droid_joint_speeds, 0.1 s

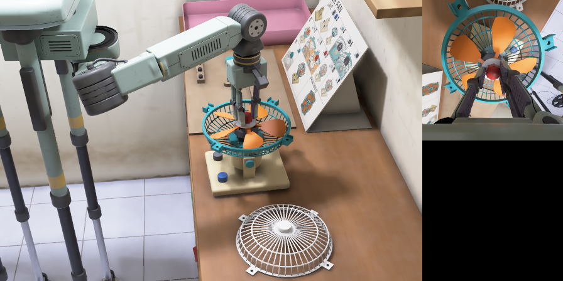R joints 82 113 -72 111 -62 97 97, 615 -148 191, 0 0 -100, -89 -45 0, 29. Torso joints 609. Base. Camera 578 -1473 1084, -3 81 -59, 100 2 -3

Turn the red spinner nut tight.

[0.05, 0.03, -0.03, 0.04, 0.03, -0.06, 2.12, 1.00, 0.011, 0.000, 0.000, 0.00]
